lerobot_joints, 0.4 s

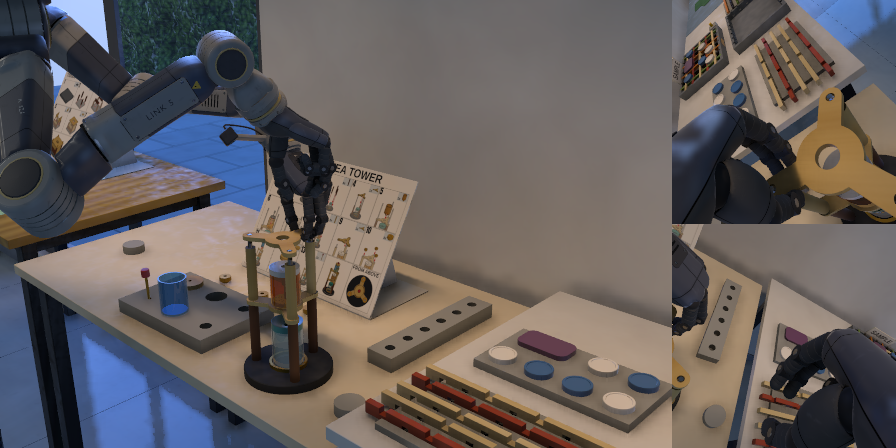R joints 83 54 -62 101 61 -82 -9, 463 -402 397, 0 0 -100, 99 17 0, 25, tips 15 27 124, 24 67 126, 7 67 126, -10 40 66, -21 39 60. L joints -26 54 -34 44 40 -56 -19, 512 -232 264, -2 -2 -100, -42 91 -1, 18, tips 15 -31 124, 23 -64 125, 6 -64 125, -10 -43 56, -22 -42 51. Torso joints 736. Base. Camera 130 -1524 772, 31 89 -35, 94 -33 -2
{"right_j1.pos": 82.6, "right_j2.pos": 53.9, "right_j3.pos": -62.2, "right_j4.pos": 100.7, "right_j5.pos": 60.6, "right_j6.pos": -82.2, "right_j7.pos": -9.1, "right_grip.pos": 26, "right_thumb_x.pos": 15.0, "right_thumb_y.pos": 26.6, "right_thumb_z.pos": 124.5, "right_index_x.pos": 23.8, "right_index_y.pos": 66.9, "right_index_z.pos": 125.6, "right_middle_x.pos": 6.5, "right_middle_y.pos": 67.1, "right_middle_z.pos": 125.6, "right_ring_x.pos": -9.8, "right_ring_y.pos": 40.2, "right_ring_z.pos": 66.3, "right_little_x.pos": -21.1, "right_little_y.pos": 38.8, "right_little_z.pos": 59.7, "left_j1.pos": -26.4, "left_j2.pos": 53.5, "left_j3.pos": -34.4, "left_j4.pos": 43.6, "left_j5.pos": 40.4, "left_j6.pos": -55.9, "left_j7.pos": -19.5, "left_grip.pos": 19, "left_thumb_x.pos": 15.1, "left_thumb_y.pos": -30.7, "left_thumb_z.pos": 124.1, "left_index_x.pos": 23.0, "left_index_y.pos": -63.7, "left_index_z.pos": 125.3, "left_middle_x.pos": 5.8, "left_middle_y.pos": -64.1, "left_middle_z.pos": 124.6, "left_ring_x.pos": -10.1, "left_ring_y.pos": -43.2, "left_ring_z.pos": 55.8, "left_little_x.pos": -21.8, "left_little_y.pos": -41.6, "left_little_z.pos": 50.8, "t1.pos": 735.7, "forward.pos": 0.0, "left.pos": 0.0, "turn_left.pos": 0.0}

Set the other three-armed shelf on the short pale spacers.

{"right_j1.pos": 82.6, "right_j2.pos": 53.9, "right_j3.pos": -62.2, "right_j4.pos": 100.7, "right_j5.pos": 60.6, "right_j6.pos": -82.2, "right_j7.pos": -9.1, "right_grip.pos": 26, "right_thumb_x.pos": 14.9, "right_thumb_y.pos": 26.7, "right_thumb_z.pos": 124.5, "right_index_x.pos": 23.8, "right_index_y.pos": 66.9, "right_index_z.pos": 125.7, "right_middle_x.pos": 6.6, "right_middle_y.pos": 67.4, "right_middle_z.pos": 125.1, "right_ring_x.pos": -9.9, "right_ring_y.pos": 40.3, "right_ring_z.pos": 65.8, "right_little_x.pos": -20.9, "right_little_y.pos": 38.7, "right_little_z.pos": 59.8, "left_j1.pos": -27.0, "left_j2.pos": 53.3, "left_j3.pos": -34.2, "left_j4.pos": 41.7, "left_j5.pos": 40.8, "left_j6.pos": -54.1, "left_j7.pos": -20.5, "left_grip.pos": 4, "left_thumb_x.pos": 18.2, "left_thumb_y.pos": -57.5, "left_thumb_z.pos": 113.6, "left_index_x.pos": 21.1, "left_index_y.pos": -48.0, "left_index_z.pos": 119.5, "left_middle_x.pos": 5.4, "left_middle_y.pos": -51.9, "left_middle_z.pos": 119.4, "left_ring_x.pos": -10.2, "left_ring_y.pos": -43.5, "left_ring_z.pos": 55.6, "left_little_x.pos": -21.4, "left_little_y.pos": -41.6, "left_little_z.pos": 50.8, "t1.pos": 735.7, "forward.pos": -0.1, "left.pos": 0.0, "turn_left.pos": 0.0}
